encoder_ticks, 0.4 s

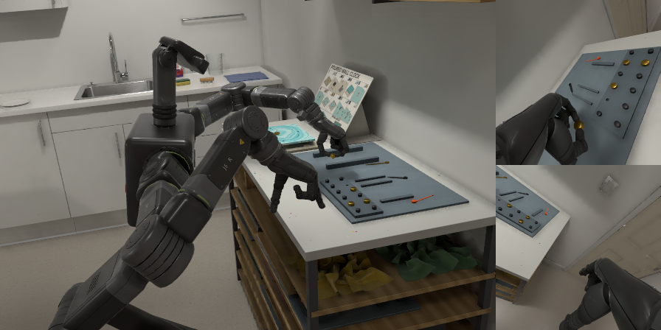R joints 129 91 -82 135 92 -92 44, 340 -339 185, 0 1 -100, 100 0 0, 65, tips 15 -9 124, 15 99 126, 7 44 74, -10 40 66, -21 39 60. L joints 107 53 -93 104 76 -61 35, 556 200 81, 1 0 -100, -93 35 -1, 6, tips 17 -32 106, 18 -61 108, 6 -45 63, -10 -43 56, -22 -42 51. Torso joints 209. Base. Camera 181 -1267 645, 5 93 -36, 99 -9 -7
3519,3080,1114,3583,3100,1002,2553,65,15,-9,124,15,99,126,7,44,74,-10,40,66,-21,39,60,3265,2653,989,3232,2918,1352,2445,6,17,-32,106,18,-61,108,6,-45,63,-10,-43,56,-22,-42,51,209,0,0,2048

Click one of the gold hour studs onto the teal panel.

3520,3080,1115,3583,3100,1001,2554,65,15,-9,124,15,103,125,7,44,74,-10,40,65,-21,39,60,3262,2813,1008,3277,2918,1323,2423,0,18,-38,104,19,-53,104,6,-45,63,-10,-44,55,-21,-41,51,208,0,0,2048
